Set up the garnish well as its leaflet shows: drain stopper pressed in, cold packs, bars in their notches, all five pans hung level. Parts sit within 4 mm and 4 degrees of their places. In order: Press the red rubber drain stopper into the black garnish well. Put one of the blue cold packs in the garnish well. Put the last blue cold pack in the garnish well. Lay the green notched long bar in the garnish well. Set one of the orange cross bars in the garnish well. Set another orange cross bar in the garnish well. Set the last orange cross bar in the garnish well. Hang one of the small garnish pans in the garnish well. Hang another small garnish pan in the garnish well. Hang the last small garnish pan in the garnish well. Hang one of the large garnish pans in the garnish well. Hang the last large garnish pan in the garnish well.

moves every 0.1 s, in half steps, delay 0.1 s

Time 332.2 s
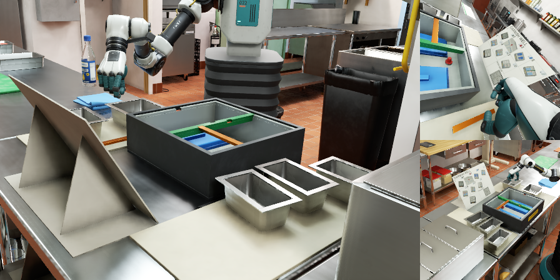C520 R436579559504600499496499400017t517524607i517570608m506544574r490540566l479539560e449567654

B496490506
B496493504
B497495503
B498496502
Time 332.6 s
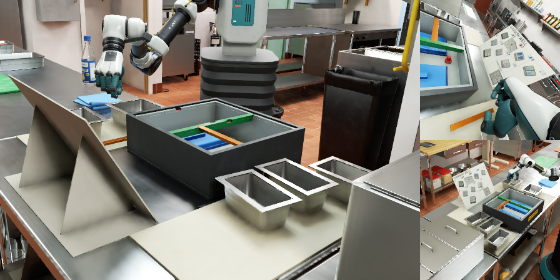C520 R434580559504600499498499400017t517524607i517570608m506544574r490540566l479539560e445567654

hold
hold
hold
R487502506499492503500
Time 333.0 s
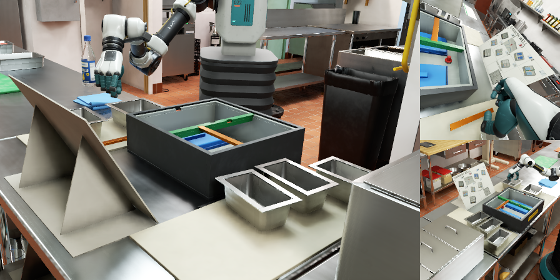C520 R434579560504600499498499400017t517524607i517570608m506544574r490540566l479539560e444567655

R468508514500484507500
R448514523499476510500
R440518526498472511500
R433520530497468514500
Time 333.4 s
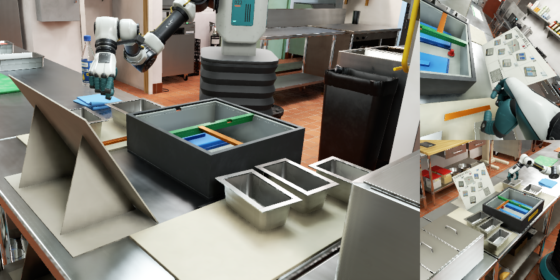C520 R426582562499600499510499401017t517524607i517570608m506544574r490540566l479539560e439564658

R433520530497466514500
R433520530496466515500
R432522528494466513500
R431522529494468513500
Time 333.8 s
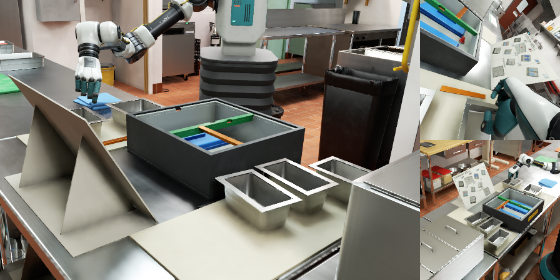C520 R412587568490599496533499406017t517524607i517570608m506544574r490540566l479539560e429558666

R431522529494468513500
R435520529493468512500
R440518526492470510500
R452514522494476509500
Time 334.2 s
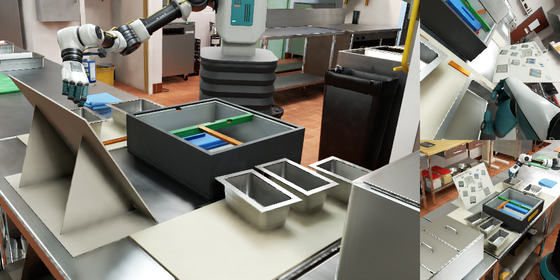C520 R398592573483598489553499415017t517524607i517570608m506544574r490540566l479539560e423551670

R468510517497484507500
R484502508498490504500
hold
hold
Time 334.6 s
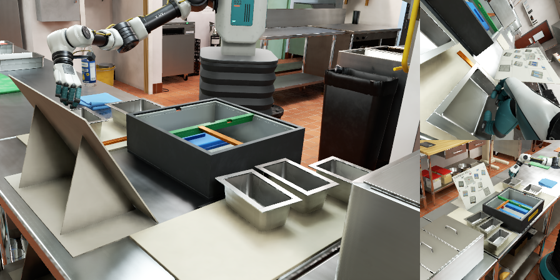C520 R392594575481597484562499422017t517524607i517570608m506544574r490540566l479539560e421549670

hold
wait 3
R502518503501502502500
R502538503
R502552503
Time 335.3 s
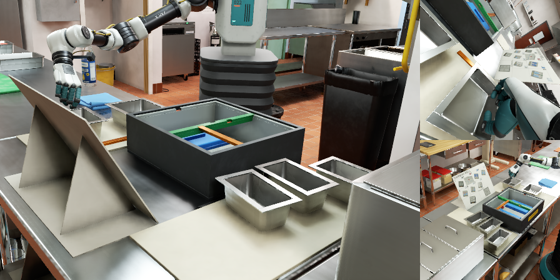C520 R391595575481597484562500421017t517524607i517570608m506544574r490540566l479539560e421549670

R501546502
R495530511
R489514519
R481502532
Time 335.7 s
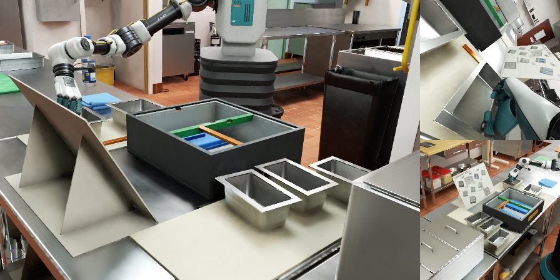C520 R391605576481597485561500421017t517524607i517570608m506544574r490540566l479539560e424553669

R475498538
R473496539t501499500
R476496536
R487496523
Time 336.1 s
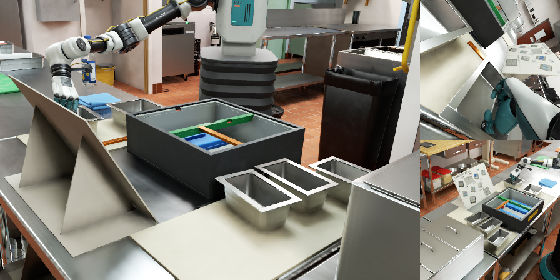C520 R386606582480597485561500421016t517525607i517570608m506544574r490540566l479539560e420550674

R497490509
R504472499
R506450498
R506440498
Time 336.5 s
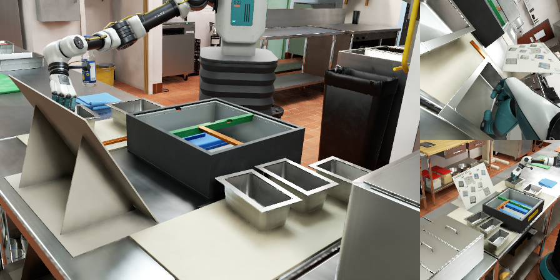C520 R384604584481597485561500421017t517525606i517570608m506544574r490540566l479539560e418547677

R506446498
R504464499
hold
hold
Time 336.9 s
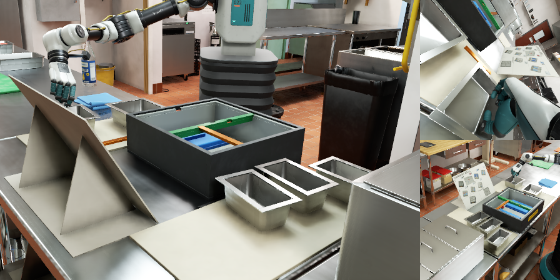C520 R385594584480597485561500421017t517525606i517570608m506544574r490540566l479539560e415542678

hold
hold
R527496487503500498500
R554496469506498494500
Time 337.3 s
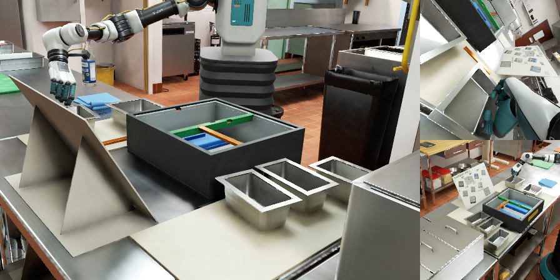C520 R385594584481597485561500421017t517525606i517570608m506544574r490540566l479539560e415542678

R583498452508496490500
R596498443511496488500
R603498438511496488500
R604498436511496488500
